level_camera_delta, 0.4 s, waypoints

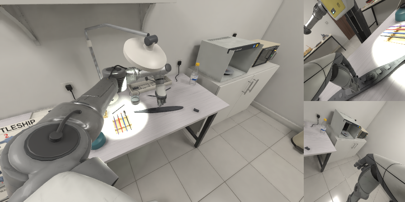R 558 271 195, 0 100 0, 57 0 82, 104, tips 9 -10 133, 25 112 135, 7 113 135, -11 113 131. L 51 565 604, 1 100 0, -20 0 98, 0, tips 18 -42 123, 19 -61 124, 7 -47 76, -11 -44 68. Base. Head 34 41. Camera 628, 0 66 75, 100 0 0

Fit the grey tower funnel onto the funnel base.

L498506499500502501500t500497499i500503499m500500500r500500500 B500500500
